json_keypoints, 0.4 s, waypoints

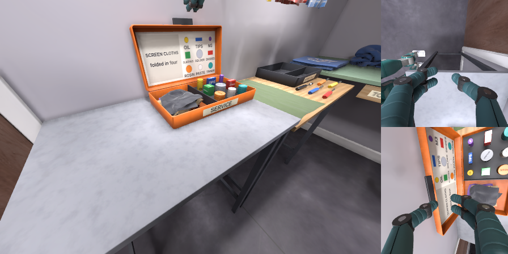R 629 -322 295, 45 1 -89, -89 4 -45, 24, tips 0 -21 145, 12 20 146, -12 20 146. L 414 218 127, 0 -1 -100, 100 -1 0, 26, tips 0 22 146, 12 -21 147, -12 -21 147. Base. Head -32 38. Camera 181 -46 234, 67 -42 -62, -53 -85 0
{"right": {"points": [575.1, -322.2, 402.1, 648.9, -322.5, 305.0, 609.9, -320.5, 285.2], "thumb": [0.0, -21.1, 145.5], "index": [11.5, 19.7, 146.3], "middle": [-11.5, 19.9, 146.3]}, "left": {"points": [413.5, 218.5, 247.0, 436.7, 217.5, 127.0, 390.7, 217.9, 127.0], "thumb": [0.0, 22.4, 145.8], "index": [11.5, -20.8, 146.7], "middle": [-11.5, -20.7, 146.6]}, "base": [0.0, 0.0, 0.000], "head": [-0.556, 0.663]}

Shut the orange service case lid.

{"right": {"points": [621.6, -331.8, 389.9, 700.9, -329.3, 297.1, 662.5, -330.2, 274.9], "thumb": [0.0, -21.4, 145.5], "index": [11.5, 20.1, 146.4], "middle": [-11.5, 20.3, 146.4]}, "left": {"points": [413.8, 218.5, 246.6, 436.9, 217.5, 126.6, 390.9, 217.9, 126.6], "index": [11.5, -21.0, 146.9], "middle": [-11.5, -20.8, 146.4]}, "base": [0.0, -0.1, 0.000]}
